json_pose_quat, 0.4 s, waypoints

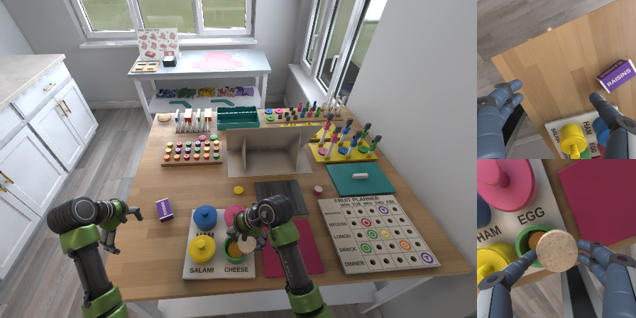R 441 -46 965, 0 0 -100, -30 -95 0, 60, tips 0 -38 146, 12 39 147, -12 39 147. L 475 349 997, 0 0 -100, 90 -43 0, 103, tips 0 60 145, 12 -60 146, -12 -59 146. Base. Camera 114 -3 1691, 70 -3 -71, -5 -100 0
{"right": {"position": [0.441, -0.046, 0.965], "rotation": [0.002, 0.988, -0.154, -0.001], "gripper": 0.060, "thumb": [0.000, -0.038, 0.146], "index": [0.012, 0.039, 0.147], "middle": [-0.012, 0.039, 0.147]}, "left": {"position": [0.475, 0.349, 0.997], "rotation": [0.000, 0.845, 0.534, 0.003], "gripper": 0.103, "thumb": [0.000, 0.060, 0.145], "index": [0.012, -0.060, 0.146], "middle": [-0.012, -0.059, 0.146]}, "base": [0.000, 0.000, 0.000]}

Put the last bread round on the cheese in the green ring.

{"right": {"position": [0.446, -0.009, 0.971], "rotation": [-0.002, 0.993, -0.114, -0.002], "gripper": 0.045, "thumb": [0.000, -0.034, 0.145], "index": [0.012, 0.035, 0.146], "middle": [-0.012, 0.033, 0.146]}, "left": {"position": [0.474, 0.348, 0.998], "gripper": 0.102}, "base": [0.000, -0.001, 0.000]}
